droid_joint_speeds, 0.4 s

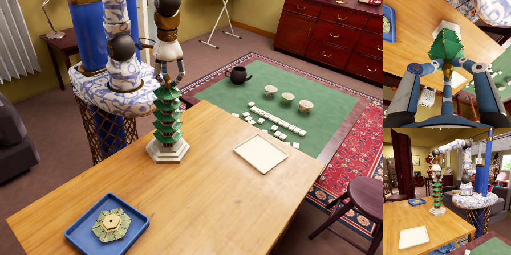R joints 0 -4 -8 116 0 68 -99, 384 -47 320, 0 0 -100, -3 100 0, 19, tips 0 -17 147, 17 9 146, -14 10 146. Torso joints 583. Base. Camera 930 -558 757, -49 59 -64, 73 68 5

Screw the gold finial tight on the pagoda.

[0.08, -0.01, 0.08, 0.02, 0.00, -0.01, 1.99, 0.97, 0.000, 0.000, 0.000, 0.000, 0.000, 0.000, -0.002, -0.003, -0.001, 0.000, 0.000, 0.000, 0.000]
